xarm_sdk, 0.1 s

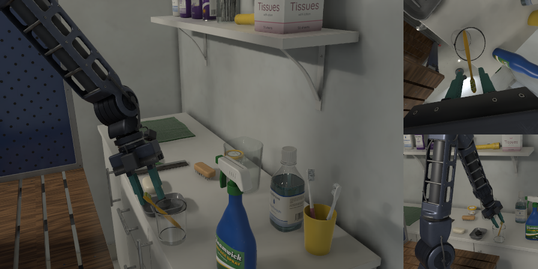R 281 388 141, 36 19 -91, 47 81 35, 36. Camera 1078 203 586, -87 35 -34, 38 92 -3
arm.set_servo_cartesian([281.5, 387.6, 141.1, 158.8, 11.6, 145.5])
arm.set_gripper_position(276)

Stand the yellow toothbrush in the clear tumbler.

arm.set_servo_cartesian([267.0, 378.1, 180.9, 158.8, 11.6, 145.5])
